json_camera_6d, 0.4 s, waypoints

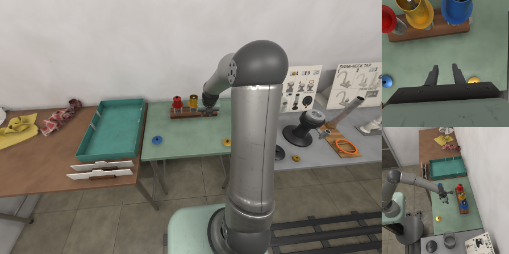R 87 -70 829, -1 42 91, 100 -4 3, 35. Base. Camera 725, 0 -65 -76
{"arm": {"position": [0.087, -0.070, 0.829], "rotation": [-0.050, -0.906, 0.420, 0.999, -0.040, 0.033], "gripper": 0.035}, "base": [0.000, 0.000, 0.000]}

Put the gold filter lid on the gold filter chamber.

{"arm": {"position": [0.202, 0.040, 0.818], "rotation": [0.076, -0.900, 0.428, 0.997, 0.061, -0.048], "gripper": 0.035}, "base": [0.000, 0.000, 0.000]}
